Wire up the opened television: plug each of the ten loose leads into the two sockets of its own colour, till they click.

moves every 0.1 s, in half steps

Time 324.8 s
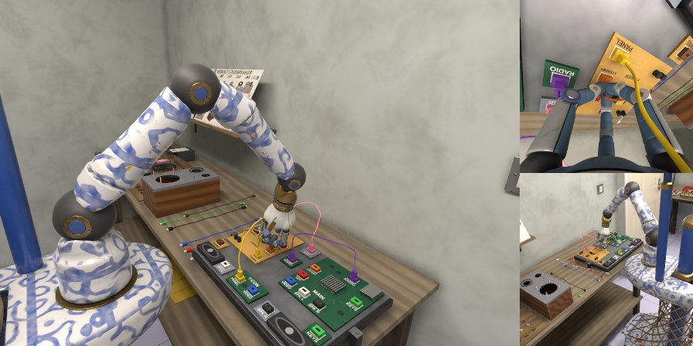C519 R513623447485595528446468578001t500491647i507504646m492505647e471508399

R496500499500534500500m504498498e483486507
R498500499500522500500m505497497
R500502500500512500500m504498498
R499504502498504499500m503498498
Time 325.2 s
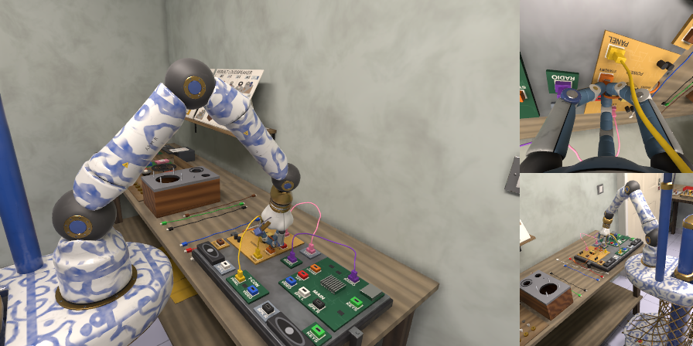C519 R513623446491595530463468587001t500491647i507504646m492505647e468506400

R495504507489496496500
R494502511480492491500
R493500514474492489500m504497498
R493500514474492490500m507495496
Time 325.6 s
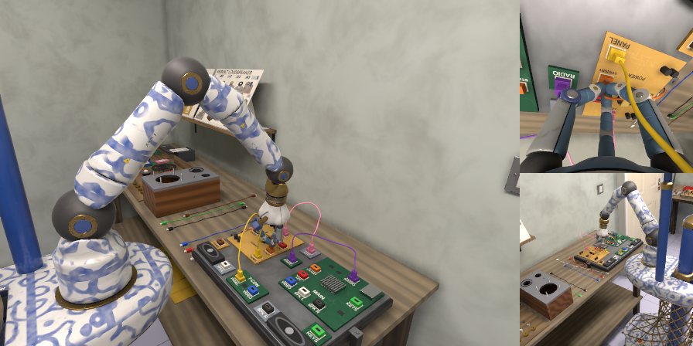C519 R512623448495598518457481589001t500491647i507504646m492505647e464505407

R495502515474492490500m509494495
R495504513474492489500t500502498m511492494
R495504509484496492500t500503498m513491493
Rt500505497m514491491
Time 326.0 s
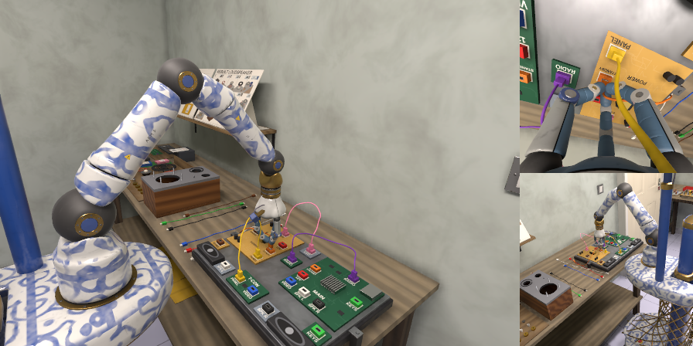C519 R511623450502600502453499588001t500490647i507503646m493503646e459505416

Rt500507497m516491490
Rt500509496
Rt500511496m517492489
hold
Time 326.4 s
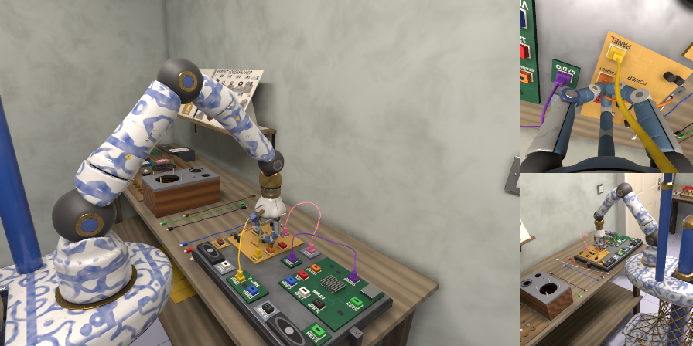C519 R512623449502600502453499588001t500491647i507504646m493504646e459505416

Rt500502500m502499499
Rt500502499m503498498
R499508502t500502498m505496496
R499512502t500503497m504497497
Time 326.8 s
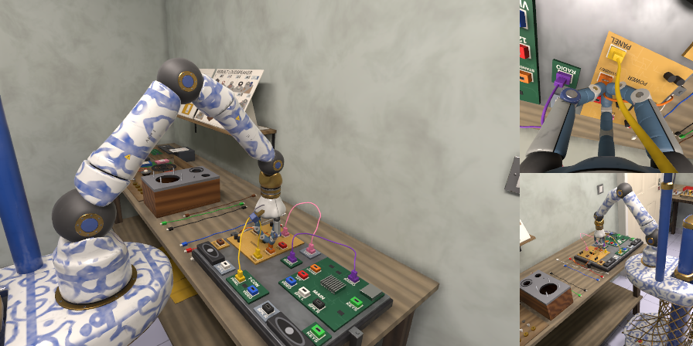C519 R512623449502600502453500588001t500491647i507504646m493505646e459505416

R499514502t500504497
R500518500t500506498i497499499m506495497
R500522500t500507498i496499498m508494497
R499524502t500508499i495498498m510493497
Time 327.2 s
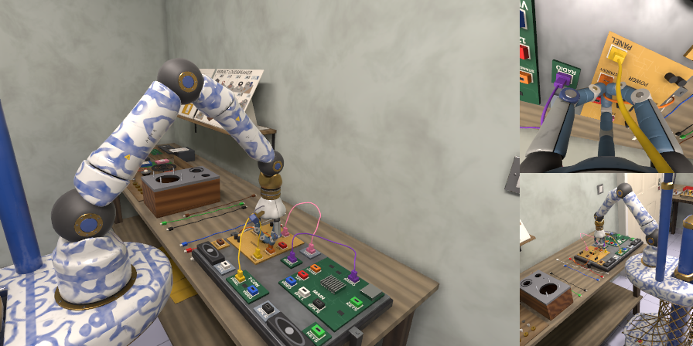C519 R512624449503600502453500588001t500491646i506504646m492505646e460506416

R499528502t500509499i494497498
R499524502t500509499i496498499m512491495
R499526502
hold
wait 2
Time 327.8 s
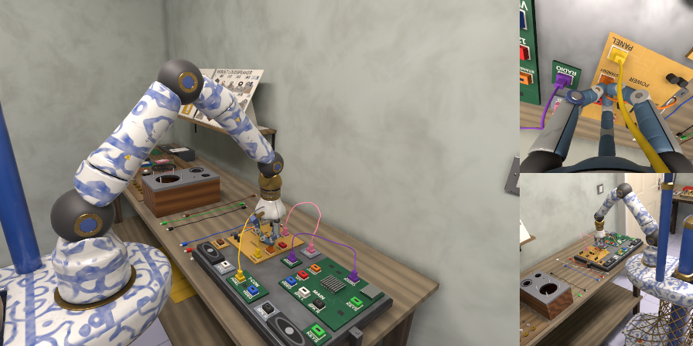C519 R512624449503600502453500588000t500494648i506505647m493506648e460506417

R499520502t500495499i499498498m498497498
R499512502m496496499
R500502500m495495499
R501494496t500496498m498494498
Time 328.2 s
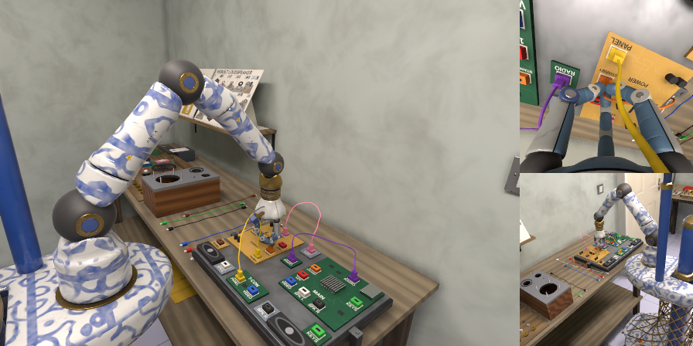C519 R511624449502600501453500588002t500490647i506504646m490504647e460506416

R501492496t500499499m503496498
Rt500502500m505500498
Rt500503501m505502499
Rm505502499
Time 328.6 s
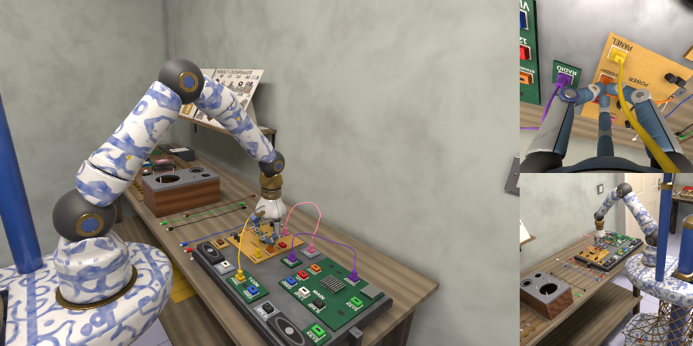C519 R512623449502600502453499588002t500491646i507504646m490502647e460506416

Rt500494499i504502501m500504500
Rt500494499
R500500500t500494499
Rt500493499
